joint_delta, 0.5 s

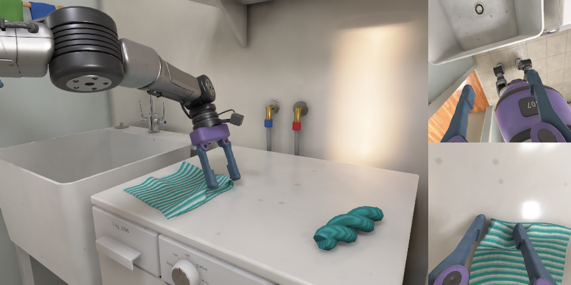R joints 90 29 -112 45 -96 87 120, 634 -436 29, -10 -41 -91, -97 23 0, 54. L joints 116 30 -91 112 -65 93 -97, 375 93 252, 0 0 -100, 0 -100 0, 100. Torso joints 219. Camera 107 -800 273, 78 58 -24, 59 -81 -2

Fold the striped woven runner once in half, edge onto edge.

R489490500480500492493500
